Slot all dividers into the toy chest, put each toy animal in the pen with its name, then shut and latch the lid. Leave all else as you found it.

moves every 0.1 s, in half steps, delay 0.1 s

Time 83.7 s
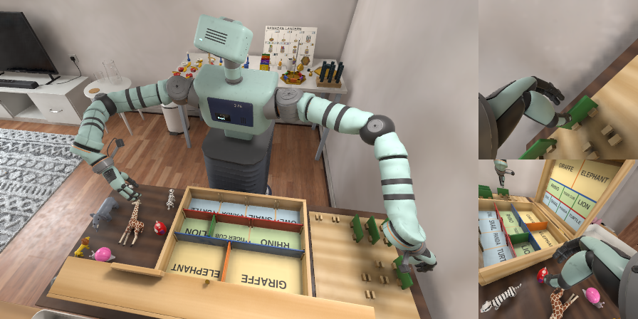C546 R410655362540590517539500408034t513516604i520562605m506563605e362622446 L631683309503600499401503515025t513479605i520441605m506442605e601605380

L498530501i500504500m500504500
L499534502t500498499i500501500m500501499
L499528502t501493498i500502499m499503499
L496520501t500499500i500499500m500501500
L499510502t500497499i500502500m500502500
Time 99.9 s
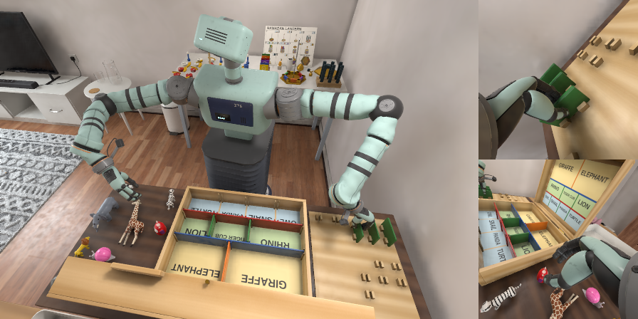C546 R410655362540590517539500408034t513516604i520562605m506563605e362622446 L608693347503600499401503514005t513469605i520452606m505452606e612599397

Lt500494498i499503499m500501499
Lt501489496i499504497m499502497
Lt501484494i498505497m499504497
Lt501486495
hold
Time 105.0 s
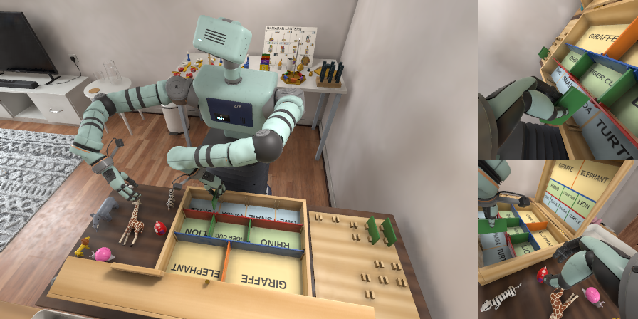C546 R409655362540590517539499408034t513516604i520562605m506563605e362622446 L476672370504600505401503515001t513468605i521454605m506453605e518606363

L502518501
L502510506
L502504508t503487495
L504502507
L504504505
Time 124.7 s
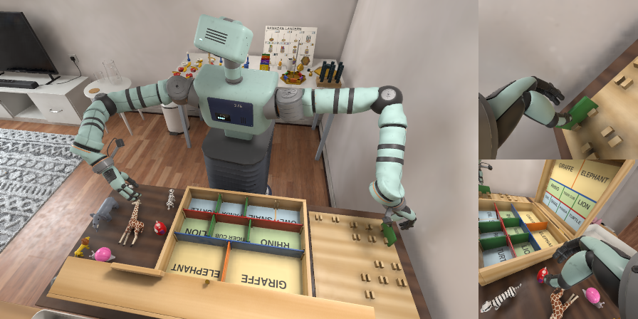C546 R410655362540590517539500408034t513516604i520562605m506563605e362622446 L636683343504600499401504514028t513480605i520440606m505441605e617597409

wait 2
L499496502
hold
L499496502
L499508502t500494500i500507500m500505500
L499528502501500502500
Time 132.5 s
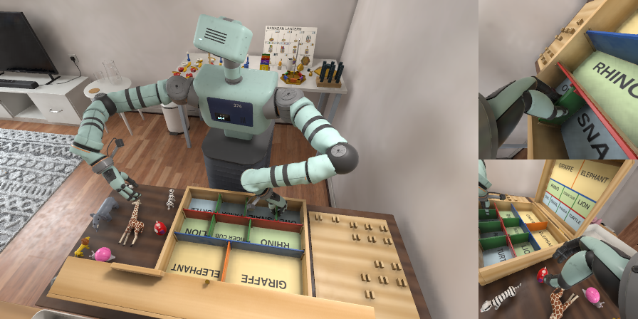C546 R409655362540590517539500408034t513516604i520562605m506563605e362622446 L534693362502600499401503510001t513468605i520455606m505454605e572616361

Lt500493498i500504499m500503499
Lt500499500i500500501m500501500
Lt500501500i500499500m500499500
Lt500501500i499498500m500498500
Lt500502499i500498499m500498499
Lt500502500i500494501m500497500
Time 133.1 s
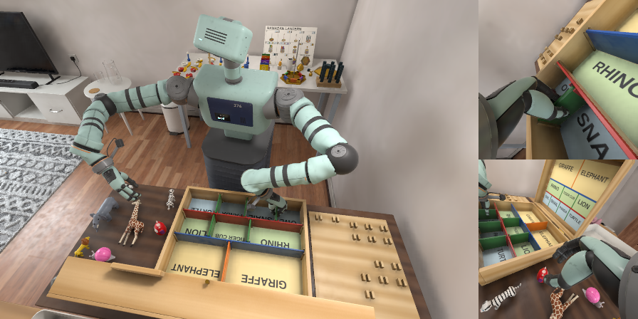C546 R409655362540590517539500408034t513516604i520562605m506563605e362622446 L534693362502600499401502510004t513470606i520454607m505452606e572616361

Lt500507499i500490499m500493500
Lt500505499i500490497m500495500
Lt500503499i501494498m500498500
Li501498500
L500486500t500499500i500501501
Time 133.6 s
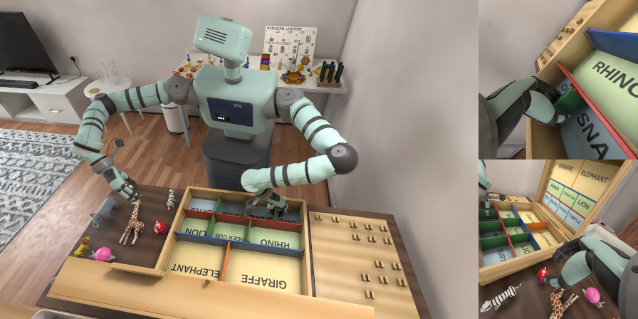C546 R409655362540590517539500408034t513516604i520562605m506563605e362622446 L534693362502600499401502510017t513475604i519446605m505446605e572616361

L500468500i500502500
L502450501
L503438503
L509432502502500499500
L521430500504500499500
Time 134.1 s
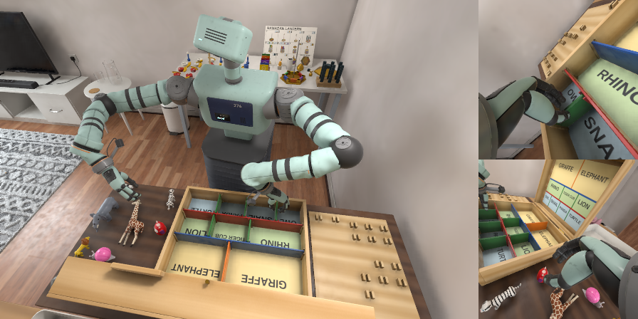C546 R409655362540590517539500408034t513516604i520562605m506563605e362622446 L534684362502600498401502511015t513475604i520447605m505447605e574609362

L544440502510502497500
L575460501516502498500
L596474500520502498500
L600476501520502498500
L594478500518504499500
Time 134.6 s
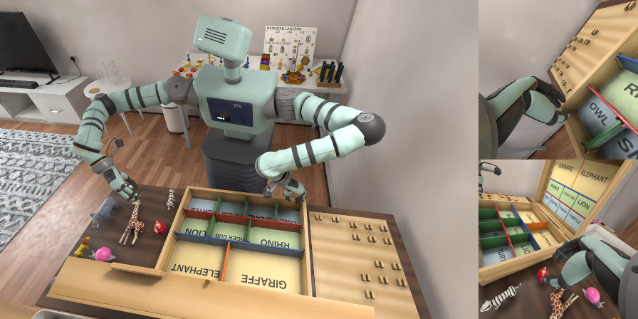C546 R409655362540590517539499408034t513516604i520562605m506563605e362622446 L549670362503599510401502512015t513475604i520447605m505447605e590596373

L583480499518504499500
L568482499514502498500
L552486500510502497500
L532492501
L513496502501500498500
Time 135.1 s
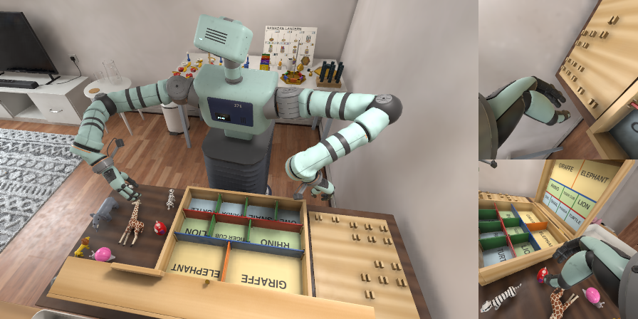C546 R410655362540590517539500408034t513516604i520562605m506563605e362622446 L569666362503597524401499515015t513475604i520447605m505447605e604592388

hold
hold
L501496502500500500500 B500500501
B500502509
L501498502 B501505524
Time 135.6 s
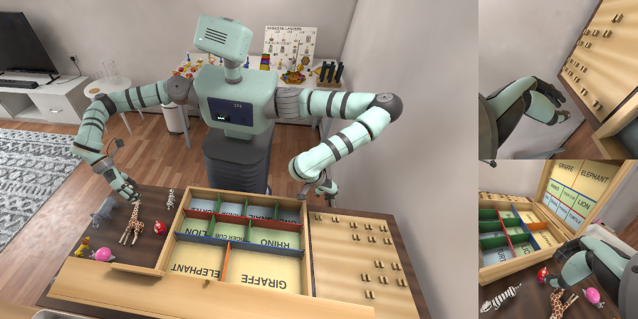C546 R410655362540590517539500408034t513516604i520562605m506563605e362622446 L572665362504597525401500515015t513475604i520447605m505447605e605592389

B501508541
B500510554
B500511561
B501512564
B501512562
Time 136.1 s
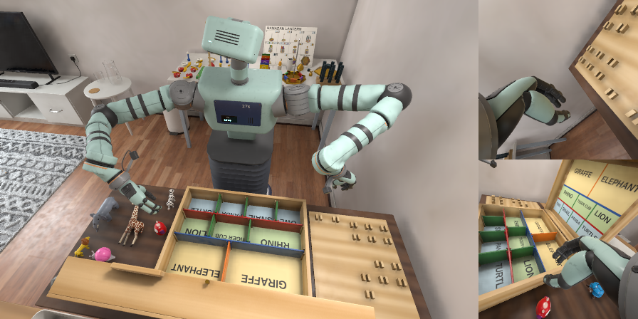C546 R433655347537590523554500416034t513516604i520562605m506563605e372622422 L593665374500597526400500499015t513475604i520447605m505447605e621592406

B500511554
B500508541
B500505526
hold
hold
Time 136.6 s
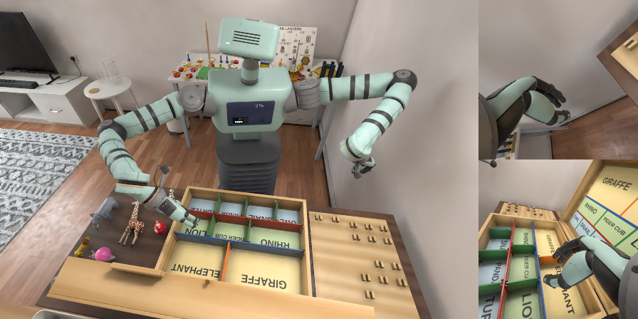C546 R462655336532590530568500427034t513516604i520562605m506563605e388622399 L614666392495597525402500481015t513475604i520447605m505447605e636592428

hold
hold
hold
hold
hold
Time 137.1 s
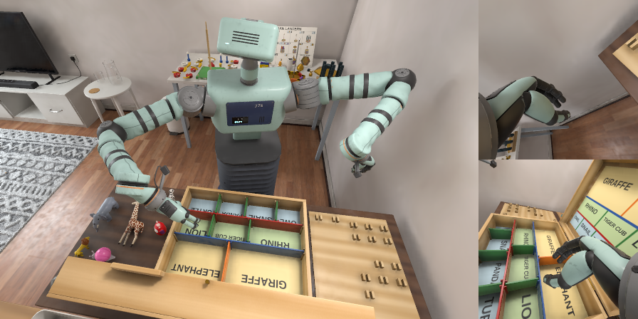C546 R461655336532590530568500427034t513516604i520562605m506563605e388622399 L613665392495597525402500481015t513475604i520447605m505447605e636592428

hold
R479502500499504502500t500499500i500501500
R458506497498510507500t500494500i500506500m500506500
R439510497496516509500t500488500i500512500m500512500
R424514495495520512500t500484500i499516500m500516500
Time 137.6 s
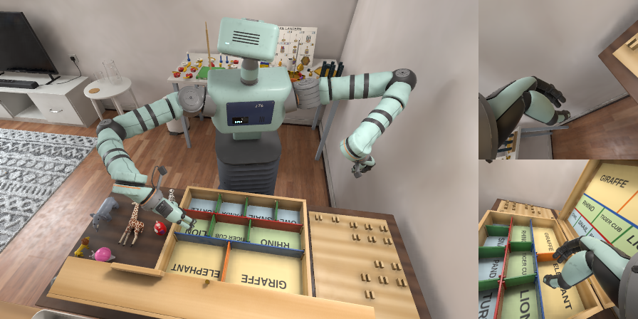C546 R457656336531591528566501425037t513515604i520564605m506564605e386621401 L613665392495597525402500481015t513475604i520447605m505447605e636592428

R412516492495522512500t500486500i499513500m500513500
R406518491494522514500
R404520490494524516500i500503500
R406518489494524516500
R406518491494524514500
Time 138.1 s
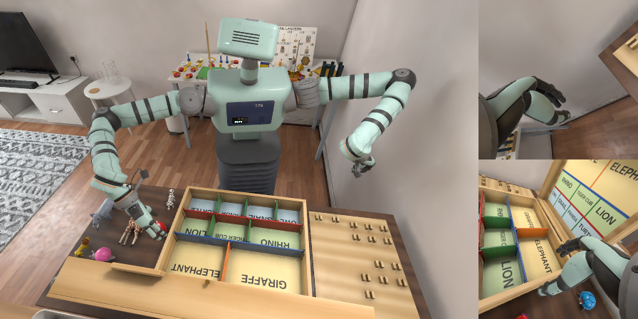C546 R432662333525595517548503412071t513497604i520581605m506581606e380616412 L613665392495597525402500481015t513475604i520447605m505447605e636592428

R406518491494524514500
R406518491494524516500
R406518491494524516500
R406518489494524516500
R406520489494524516500
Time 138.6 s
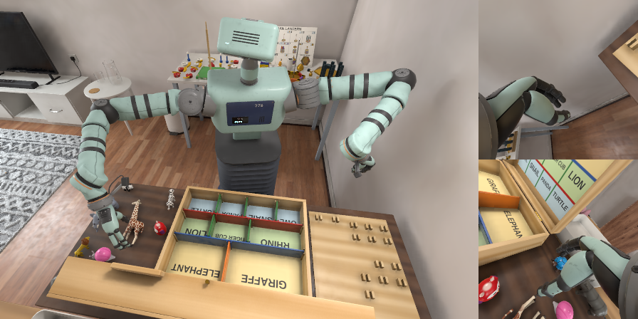C546 R405668329514599507526504404072t513497604i520582605m506581606e378612419 L613665392495597525402500481015t513475604i520447605m505447605e636592428

R406524491494524514500
R412530492494524514500
R432542494495518512500
R455552494496512509500
R476550496e504524486
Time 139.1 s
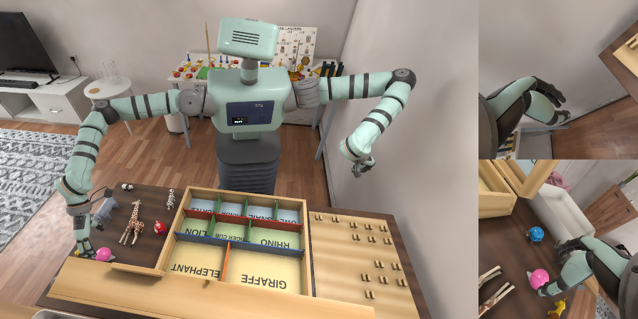C546 R382675326503600501506501400072t513497604i520582605m506581606e377615420 L613665392495597525402500481015t513475604i520447605m505447605e636592428

R492538500499502502500e504518491
R501518502
hold
hold
hold
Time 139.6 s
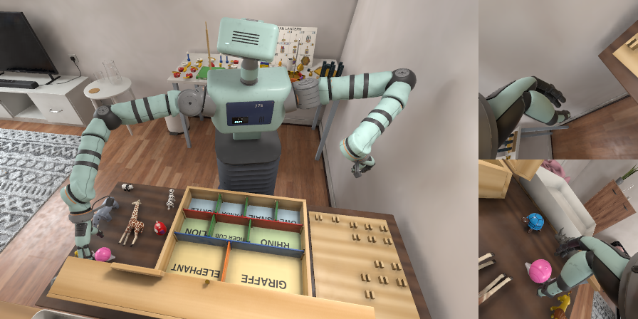C546 R377686325500600500502500400072t513497604i520581605m506581606e378619419 L613665392495597525402500481015t513475604i520447605m505447605e636592428

hold
R502496501
hold
R502496501
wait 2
R502510501500504500500
R504526501500506500500t500503500i500498500m500498500
R506536500500508500500t500505500i500496500m500496500
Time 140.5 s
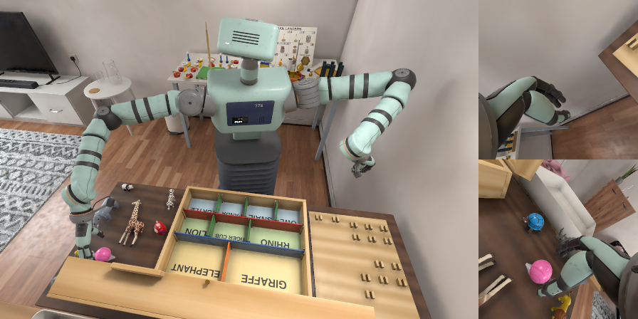C546 R377686325500600500502500400072t513497604i520581605m506581606e378619418 L613665392495597525402500481015t513475604i520447605m505447605e636592428

R504538501500508500500t500505500i500496500m500495500
R502534501i500499500m500499500
R502524501499502502500t500509500i500496500m500496499
R502510501t500502500i500499500m500499500
R501500504500500500500t500499500i500499500
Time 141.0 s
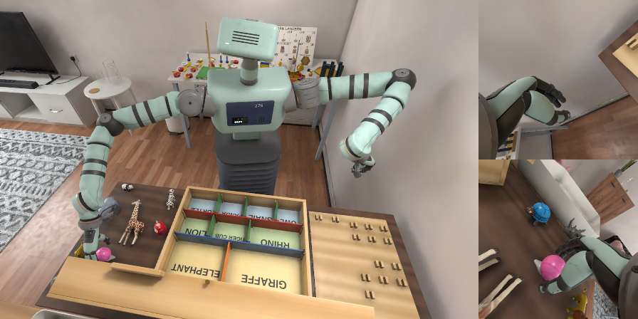C546 R378697325500600500496500400061t513504605i520577605m506577605e379625416 L613665392495597525402500481015t513475604i520447605m505447605e636592428

hold
R501496502t500503500i500498500m500497500
Ri500496500m500495500
Ri500496500m500495500
Rt500504500i500496500m500495500
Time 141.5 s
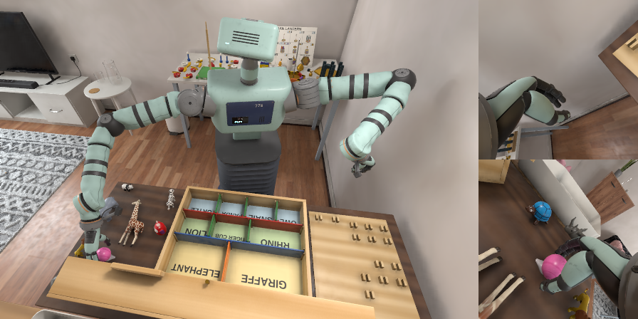C546 R378697325500600500496500400055t513506605i520574605m506573605e379625416 L613665392495597525402500481015t513475604i520447605m505447605e636592428

Rt500504500i500496500m500495500
Rt500504500i500496500m500495500
Rt500504500i500495500m500495500
Rt500504500i500495500m500494500
Rt500499500i500495500m500500499
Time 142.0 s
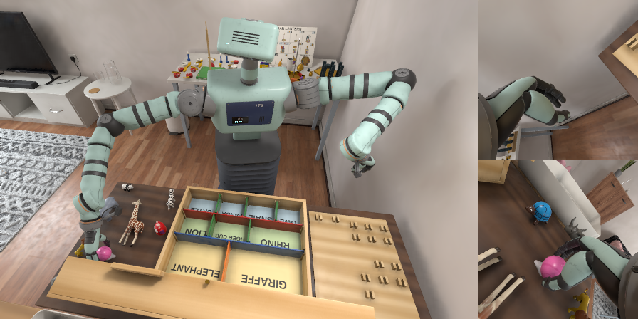C546 R378697325500600500496500400044t513511605i520569605m506567606e379625416 L613665392495597525402500481015t513475604i520447605m505447605e636592428

Ri500495500
Ri500495500
Rt500504500i500499500m500498500
Rt500512499i500497499m500495500
Rt501519497i499494498m499492498
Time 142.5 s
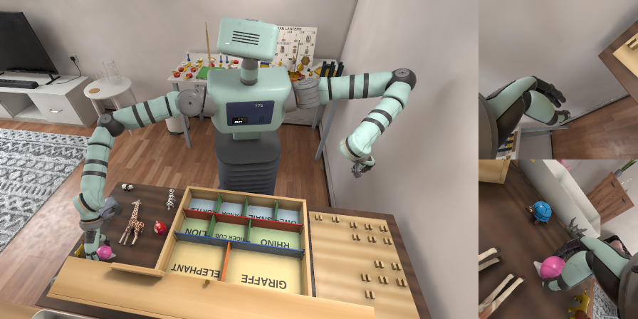C546 R378697325500600500496500400042t513510605i520563606m506566605e379625416 L613665392495597525402500481015t513475604i520447605m505447605e636592428

Rt501519497i499492498m499492498
Rt501511498i499494499m500494499
hold
hold
R501476502
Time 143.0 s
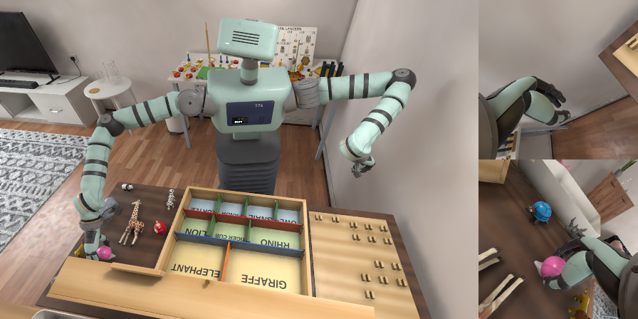C546 R378697325500600500496500400039t513512604i520563605m505565605e379625416 L613665392495597525402500481015t513475604i520447605m505447605e636592428

R501452502
R502430501
R505414503
R519410507500494500500
R539414514500486500500t501514498
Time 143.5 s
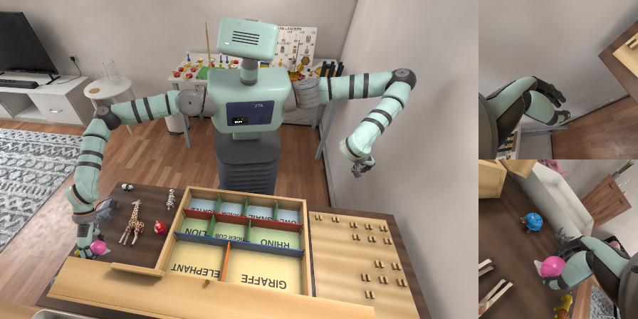C546 R379684325500600500496500400039t513512604i520563605m506565605e378617419 L613665392495597525402500481015t513475604i520447605m505447605e636592428

R566444521500476500500t501515498i500493499m500493498
R589476527500468500500t501517497i499492499m500492498
R600494530501466498500
R601496532501464498500t501519497i499490499m499490498
R601498532499464498500
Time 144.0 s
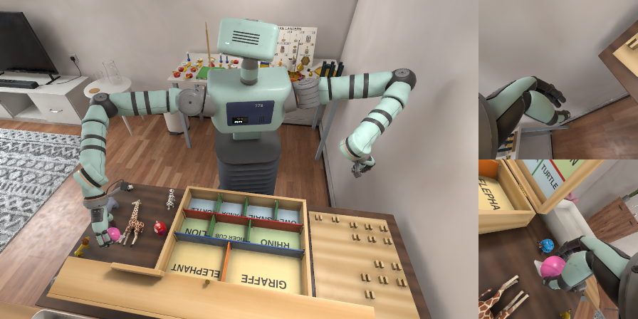C546 R398672330499600500519500402038t513513604i520562605m506565605e377609423 L613665392495597525402500481015t513475604i520447605m505447605e636592428

R602498531499464498500
R602498531502464499500
R602498531502464499500
R602498531501464498500e507522473
R601498532499464498500e510524468
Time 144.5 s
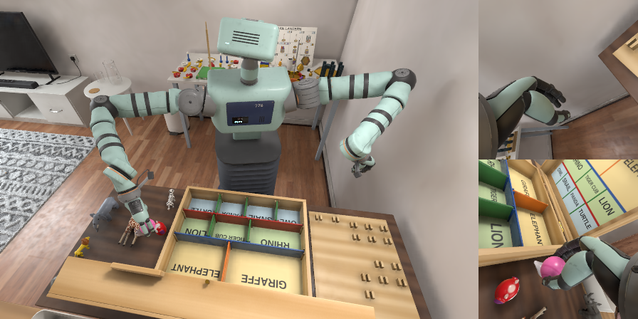C546 R422671338499600500547500412038t513512605i520562606m505564605e378611420 L613665392495597525402500481015t513475604i520447605m505447605e636592428

R602498531499464498500
R602498529501464498500
R600496530501464498500
R599498532500464500500t501516497i499493498m500492498
R599498532500464500500t501514498m501493498
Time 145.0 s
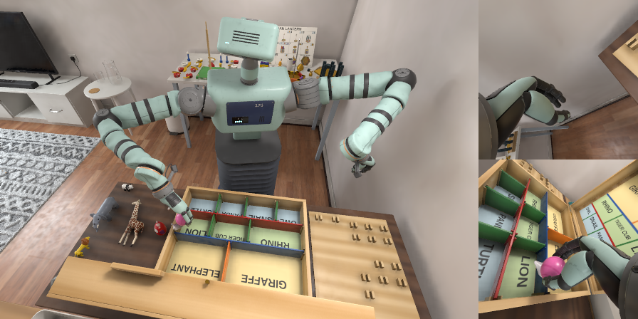C546 R453672347500600500577500436038t513512605i520562606m505564605e381619410 L613665392495597525402500481015t513475604i520447605m505447605e636592428

R600496530499466498500i499494498
R600496530499466498500i499494499
R598496530500464500500
R598496530500464500500t501517497i499492499m499492498
R599496532501466498500t501518497m499491498
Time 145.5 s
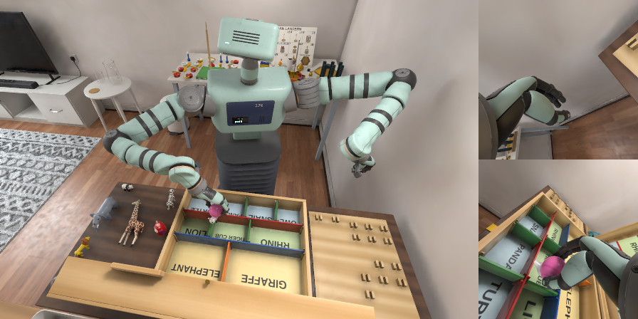C546 R481672354499600500594501465039t513512605i520562605m506564605e393629394 L613665392495597525402500481015t513475604i520447605m505447605e636592428

R599496532501466498500t501519496i499491498m500491497
R596498531499466498500
R594500530499466498500
R589504529499468498500
R566526521500476500500
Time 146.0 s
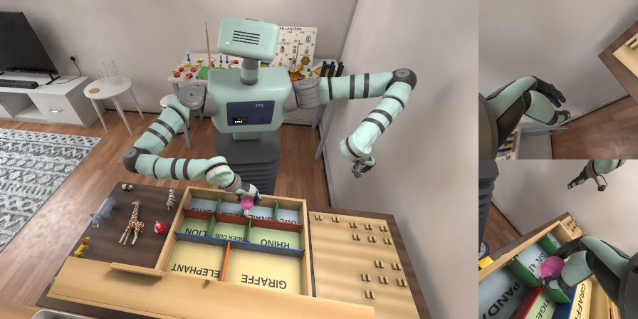C546 R508672363500600500600500498038t513512604i520562605m506564605e415635378 L613665392495597525402500481015t513475604i520447605m505447605e636592428

R539548512499486498500
R515560508499494498500
R501564504
R497556503
R496546501t501517497i499492499m499492498
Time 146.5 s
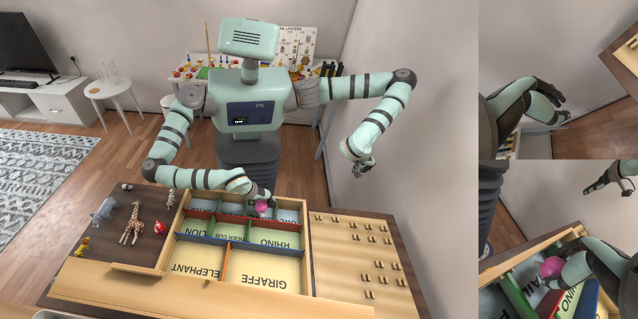C546 R519686366500600501599500511038t513512604i520562605m506564605e425645377 L613665392495597525402500481015t513475604i520447605m505447605e636592428

R499534502t501515498i499493499
R499524502t500514498i499494499m500493498
R498512501
hold
Rt501514498
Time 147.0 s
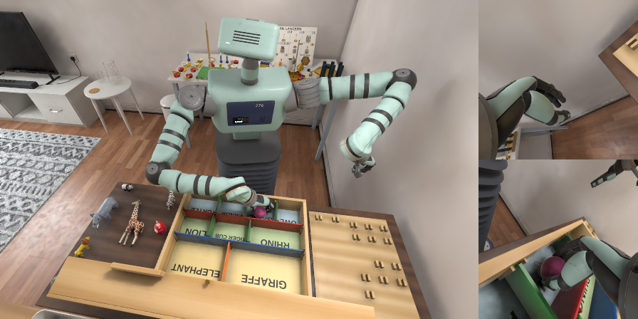C546 R519695366500600500599500511038t513512604i520562605m506564605e425650379 L614665392495597525402500481015t513475604i520447605m505447605e636592428

R499496502
hold
hold
R497496503
hold
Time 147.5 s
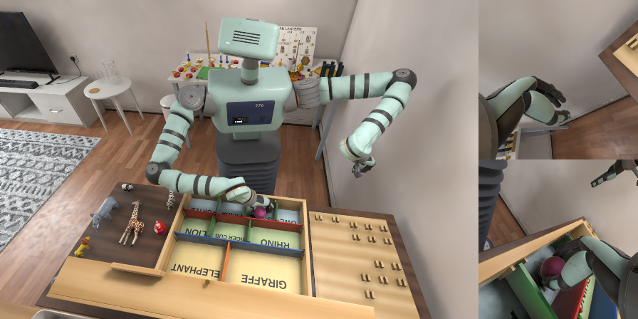C546 R519695366500600500599500511038t513512604i520562605m506564605e425650379 L614665392495597525402500481015t513475604i520447605m505447605e636592428

R496498501
hold
hold
Rt501511499i500495499m500495499
R499496502t500504500i500498500m500498500
Rt500499500i500501500m500501500
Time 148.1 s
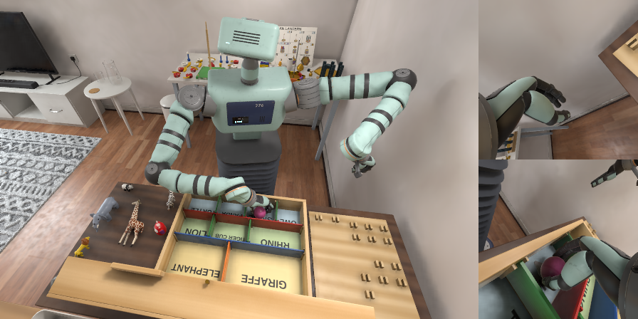C546 R518695366500600500599500511039t513512604i520562605m506564605e425650379 L614665392495597525402500481015t513475604i520447605m505447605e636592428

Rt500499500i500502500
Rt500499500i500502500m500502500
Rt500498500i500503500m500503500
Rt500495500i500507500m500506500
Ri500508500m500506500
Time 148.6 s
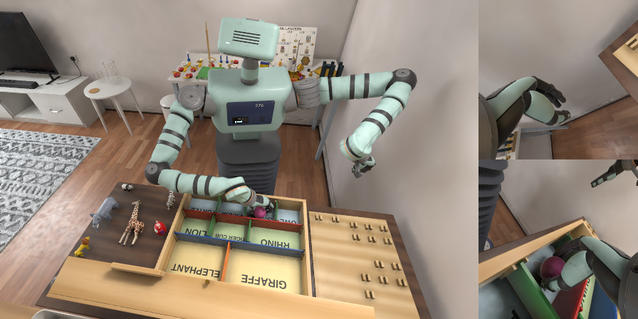C546 R518695366500600500599500511045t513509605i520565606m506567605e425650379 L614665392495597525402500481015t513475604i520447605m505447605e636592428

Rt500498500
hold
R499494502
R499476502
R498456501t500497500i500503500m499503500
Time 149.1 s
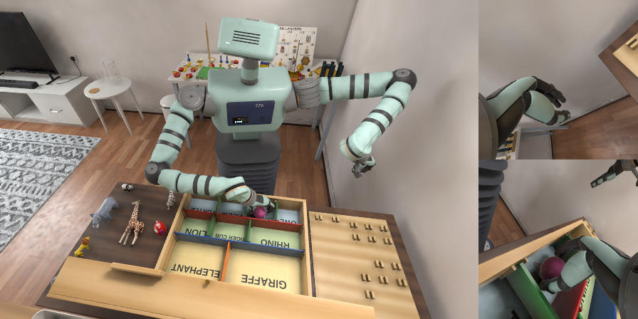C546 R518694366500600500599500511054t513506605i520572606m506572605e425650379 L614665392495597525402500481015t513475604i520447605m505447605e636592428

R498442501t500492500i500509500m499509500
R496434501t500488500i500510500m500512500
R480428495498504501500i500509500
R459434487498508501500
R431458476496514501500
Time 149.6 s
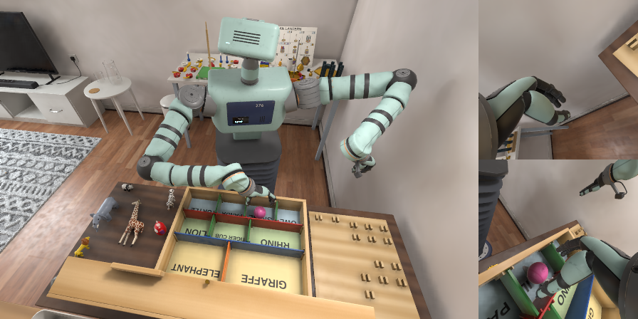C546 R515677364500600499600500508078t513494605i520584606m506584605e423640376 L614665392495597525402500481015t513475604i520447605m505447605e636592428

R410484467496518501500
R402496463496520501500
R402498461495520504500
R402498461495520504500e436488547
R402498463495520504500
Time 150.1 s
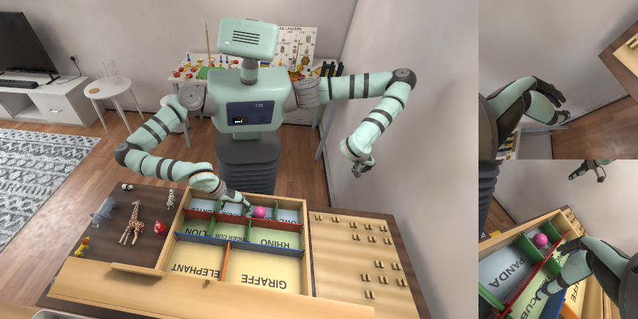C546 R491674354498600495600501491079t513493604i520585606m506585605e403633385 L613665392495597525402500481015t513475604i520447605m505447605e636592428

R403498465495520504500
R402498463495520504500
R402498463495520504500
R404498463494520502500
R404498463494520502500
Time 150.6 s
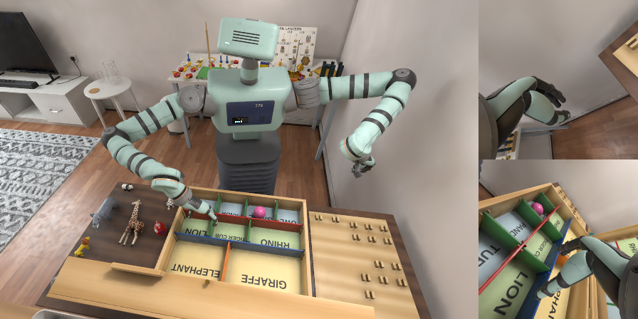C546 R466674345495599491596503473079t513493604i520585606m506585605e389628399 L613665392495597525402500481015t513475604i520447605m505447605e636592428

R405498465495520504500
R405498465495520504500
R404496463495520504500
R404496463495520504500
R404498463495520504500
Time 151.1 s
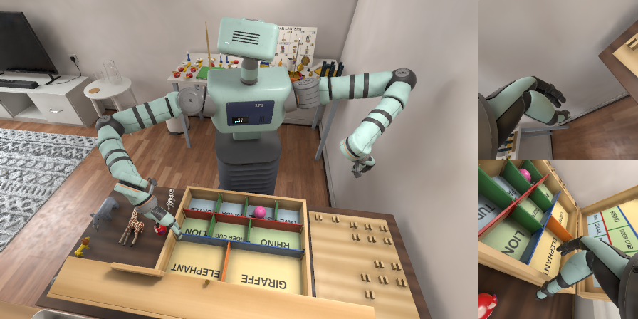C546 R436674333491599488589503454079t513493604i520585606m506585605e382623409 L613665392495597525402500481015t513475604i520447605m505447605e636592428

R407498458495522504500
R413496450492522502500
R424498436492522502500
R435498425493522504500
R449502415493522504500
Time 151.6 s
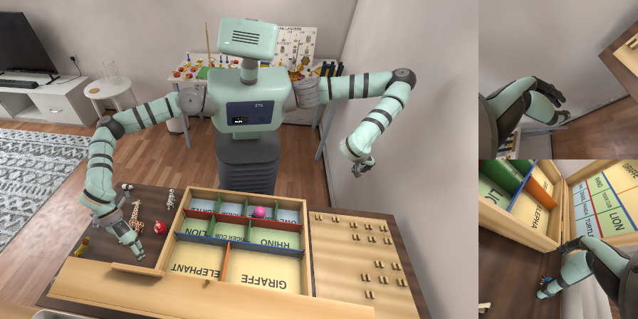C546 R412674318487598485577501436079t513493604i520585606m506585605e382624409 L613665392495597525402500481015t513475604i520447605m505447605e636592428

R460512411493520504500
R475534428495516504500
R486550450497512503500
R493548475497506503500
R500538492
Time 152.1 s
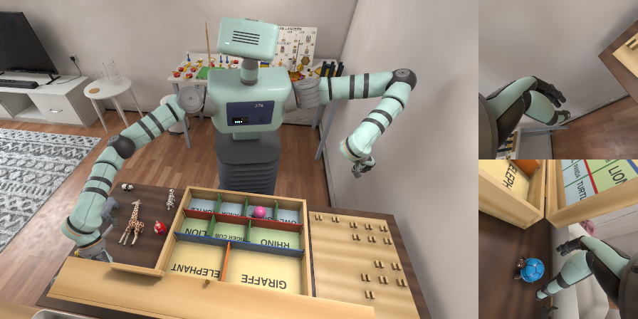C546 R402683299483597485567500426079t513493604i520585606m506585605e393633394 L613665392495597525402500481015t513475604i520447605m505447605e636592428

R502520499
hold
hold
hold
hold
hold
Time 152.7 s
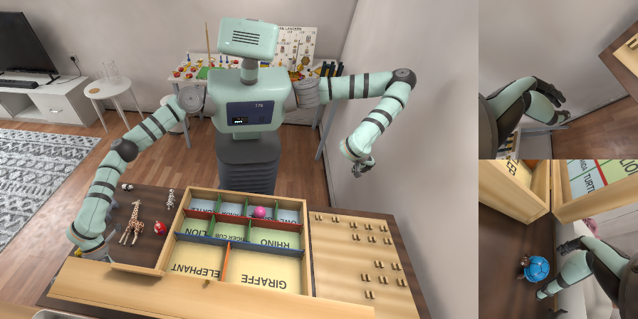C546 R403687298482597484567500426079t513493604i520585606m506585605e396636393 L613665392495597525402500481015t513475604i520447605m505447605e636592428

hold
R503496503
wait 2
R501508502
R502524501t500503500i500499500m500497500
R502534501t500505500i500497500m500495500
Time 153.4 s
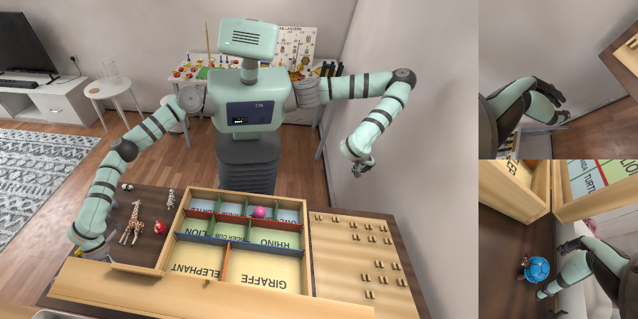C546 R403688298482597484567500426079t513493604i520585606m506585605e396636393 L613665392495597525402500481015t513475604i520447605m505447605e636592428

R503536503
R501530504500502500500i500497499
R501522504t500502500i499500500m500498500
R501510502t500509501i500497500m500495500
R501500502t500501500i500499500m500500501
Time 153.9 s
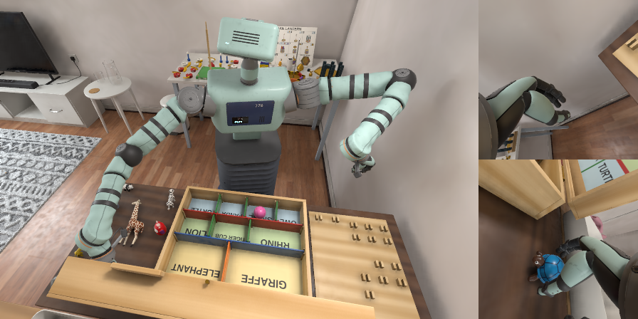C546 R403698298482597484566500425069t513499605i520581605m506580605e398641392 L613665392495597525402500481015t513475604i520447605m505447605e636592428

Rt500498500m500501501
Rt500500499i500499500m500497500
Rt500503500i500496500
hold
Rt500505500i500496500m500495500
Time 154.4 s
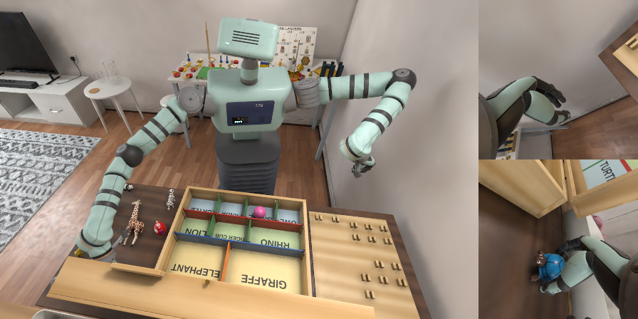C546 R403698298482597484566500425061t513503605i520577606m506575605e399641392 L613665392495597525402500481015t513475604i520447605m505447605e636592428

Ri500496500m500495500
Ri500496500m500495500
Rt500504500i500496500m500495500
Rt500504500i500496500m500495500
Rt500504500i500496500m500495500
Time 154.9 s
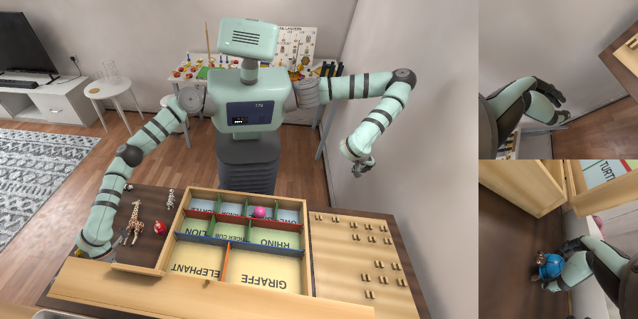C546 R403698298482597484566500425049t513508605i520571606m505568605e399641392 L613665392495597525402500481015t513475604i520447605m505447605e636592428

Rt500499500i500495500m500499500
Ri500495500
Ri500495500
Rt500504500i500499500m500498500
Rt501512499i500497499m500495499
Rt501519498i499494499m500492498
Rt501519498i499492499m500491498
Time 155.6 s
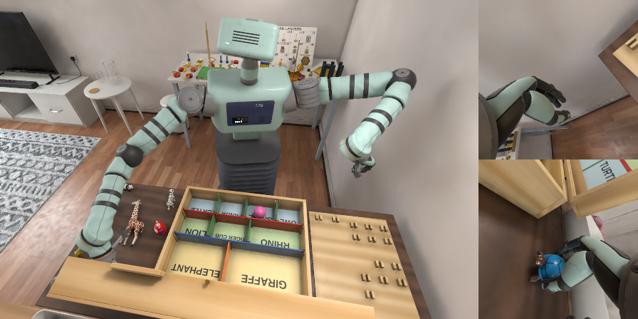C546 R403698298482597484566500425045t513508605i520566605m505566605e399641392 L613665392495597525402500481015t513475604i520447605m505447605e636592428

Rt501519497i499490498m500490497
hold
Ri499490499
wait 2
R501474502
R501450502
R501426502e484460501
